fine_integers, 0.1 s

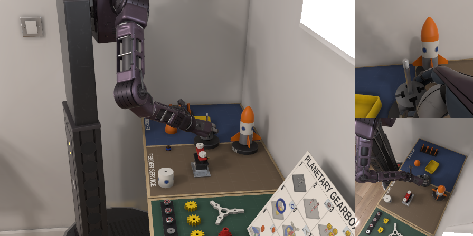R 348 -193 60, 39 61 -69, 85 -53 1, 44, tips 13 16 104, 21 72 105, 6 73 106, -8 36 47, -18 35 43. Base. Camera -325 -1613 873, 33 84 -44, 93 -36 1
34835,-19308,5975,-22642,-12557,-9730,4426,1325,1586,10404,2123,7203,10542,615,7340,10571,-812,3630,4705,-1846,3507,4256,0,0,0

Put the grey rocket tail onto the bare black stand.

32198,-18789,5755,-22560,-12564,-9596,2923,1718,5352,8773,1756,4377,9952,444,4608,9776,-822,3603,4692,-1822,3509,4251,0,2,-1
